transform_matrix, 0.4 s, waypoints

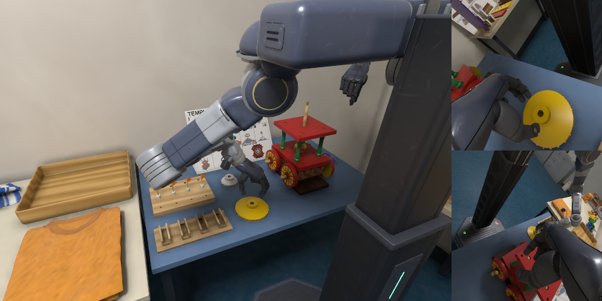R 334 -320 322, 0 0 -100, -50 86 0, 14, tips 15 26 124, 15 68 125, 7 43 74, -10 40 66, -22 39 59. L 287 124 40, 0 1 -100, 49 87 0, 48, tips 15 -15 124, 24 -78 125, 6 -78 126, -10 -40 66, -22 -39 60. Base. Camera -343 458 625, 82 -30 -49, -35 -94 -2
right matrix: -0.864 -0.503 0.001 0.334 -0.503 0.864 0.002 -0.320 -0.002 0.002 -1.000 0.322; gripper: 0.014; thumb: 0.015 0.026 0.124; index: 0.015 0.068 0.125; middle: 0.007 0.043 0.074; ring: -0.010 0.040 0.066; little: -0.022 0.039 0.059
left matrix: -0.870 0.493 -0.002 0.287 0.493 0.870 0.006 0.124 0.005 0.004 -1.000 0.040; gripper: 0.048; thumb: 0.015 -0.015 0.124; index: 0.024 -0.078 0.125; middle: 0.006 -0.078 0.126; ring: -0.010 -0.040 0.066; little: -0.022 -0.039 0.060
base: 0.000 0.000 0.000

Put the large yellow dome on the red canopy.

right matrix: -0.864 -0.503 -0.001 0.334 -0.503 0.864 0.002 -0.320 0.000 0.002 -1.000 0.322; middle: 0.006 0.044 0.074; little: -0.021 0.039 0.059
left matrix: -0.865 0.501 -0.003 0.286 0.501 0.865 0.007 0.123 0.006 0.004 -1.000 -0.009; thumb: 0.015 -0.016 0.124; index: 0.024 -0.078 0.126; ring: -0.010 -0.040 0.065; little: -0.021 -0.039 0.059
